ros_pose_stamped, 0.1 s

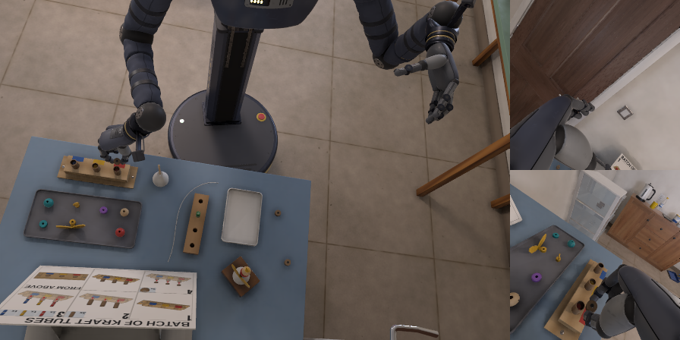R 371 -416 90, 16 -2 -99, -17 -99 -1, 6, tips 15 31 124, 16 60 125, 7 45 63, -11 43 56, -22 42 51. L 456 249 535, 48 -87 -12, -87 -49 5, 96, tips 15 12 123, 21 -106 124, 4 -106 125, -13 -107 122, -28 -104 102. Camera 849 -274 1194, -35 21 -92, 14 98 17
right_pose: {position: {x: 0.3714, y: -0.4158, z: 0.0898}, orientation: {x: 0.993, y: -0.084, z: 0.080, w: 0.004}}
right_gripper: {position: 0.0064}
right_thumb: {thumb_x: 0.0154, thumb_y: 0.0311, thumb_z: 0.1240}
right_index: {index_x: 0.0159, index_y: 0.0599, index_z: 0.1251}
right_middle: {middle_x: 0.0068, middle_y: 0.0452, middle_z: 0.0629}
right_ring: {ring_x: -0.0106, ring_y: 0.0432, ring_z: 0.0560}
right_little: {little_x: -0.0221, little_y: 0.0418, little_z: 0.0508}
left_pose: {position: {x: 0.4562, y: 0.2486, z: 0.5353}, orientation: {x: 0.654, y: -0.366, z: 0.561, w: 0.351}}
left_gripper: {position: 0.0960}
left_thumb: {thumb_x: 0.0150, thumb_y: 0.0120, thumb_z: 0.1231}
left_index: {index_x: 0.0211, index_y: -0.1056, index_z: 0.1242}
left_middle: {middle_x: 0.0040, middle_y: -0.1062, middle_z: 0.1253}
left_ring: {ring_x: -0.0126, ring_y: -0.1069, ring_z: 0.1215}
left_little: {little_x: -0.0282, little_y: -0.1044, little_z: 0.1022}

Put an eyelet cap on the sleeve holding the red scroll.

right_pose: {position: {x: 0.3716, y: -0.4194, z: 0.0895}, orientation: {x: 0.993, y: -0.085, z: 0.080, w: 0.006}}
right_gripper: {position: 0.0000}
right_thumb: {thumb_x: 0.0154, thumb_y: 0.0352, thumb_z: 0.1230}
right_index: {index_x: 0.0159, index_y: 0.0558, index_z: 0.1241}
right_middle: {middle_x: 0.0068, middle_y: 0.0442, middle_z: 0.0649}
right_ring: {ring_x: -0.0106, ring_y: 0.0422, ring_z: 0.0580}
right_little: {little_x: -0.0211, little_y: 0.0408, little_z: 0.0528}
left_pose: {position: {x: 0.4561, y: 0.2488, z: 0.5353}, orientation: {x: 0.654, y: -0.367, z: 0.561, w: 0.351}}
